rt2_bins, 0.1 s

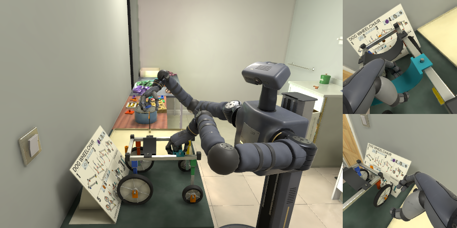R 510 -358 1120, -2 52 -86, 100 6 1, 50, tips 15 14 125, 24 79 126, 6 79 125, -10 40 66, -21 40 59. L 426 -99 984, -2 -18 -98, -98 19 -1, 42, tips 15 -18 124, 23 -74 125, 6 -75 125, -10 -43 56, -22 -42 50. Base. Camera 697 804 1523, -24 -91 -35, -97 25 1

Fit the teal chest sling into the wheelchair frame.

0 127 110 123 131 127 124 171 128 131 128 128 124 128 128 124 128 128 128 128 128 128 128 128 128 128 128 128 128 178 127 134 128 128 125 128 128 125 128 128 128 128 128 128 128 128 128 128
